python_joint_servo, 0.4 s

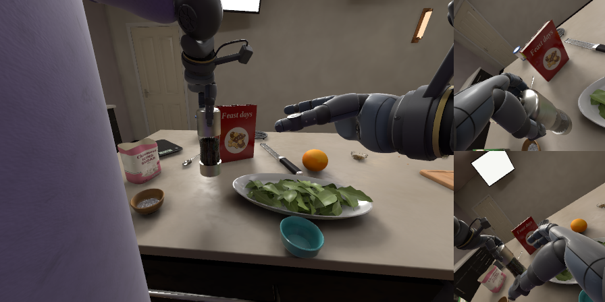R joints 75 6 -87 88 -109 13 -98, 411 223 1171, -47 84 -26, 87 49 -1, 82, tips 17 -8 105, 26 89 107, 7 89 107. L joints -24 115 21 130 70 -89 123, 381 434 1145, -1 0 -100, -37 -93 0, 53, tips 16 -5 106, 26 -73 107, 7 -73 107. Torso joints 449. Camera 196 78 1216, 52 76 -38, 82 -57 0
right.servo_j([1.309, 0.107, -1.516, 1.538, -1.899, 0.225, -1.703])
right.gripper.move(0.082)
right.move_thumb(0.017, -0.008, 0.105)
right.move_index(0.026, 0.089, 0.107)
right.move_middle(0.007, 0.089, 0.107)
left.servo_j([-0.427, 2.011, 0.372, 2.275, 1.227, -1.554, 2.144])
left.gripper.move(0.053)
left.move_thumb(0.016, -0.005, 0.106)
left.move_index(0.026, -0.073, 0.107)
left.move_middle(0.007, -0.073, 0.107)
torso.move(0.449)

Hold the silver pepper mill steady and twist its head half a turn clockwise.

right.servo_j([1.308, 0.106, -1.515, 1.538, -1.902, 0.226, -1.701])
right.gripper.move(0.081)
left.servo_j([-0.460, 2.242, 0.582, 2.312, 1.480, -1.568, 2.263])
left.gripper.move(0.038)
left.move_thumb(0.017, -0.014, 0.106)
left.move_index(0.026, -0.066, 0.106)
left.move_middle(0.007, -0.070, 0.106)
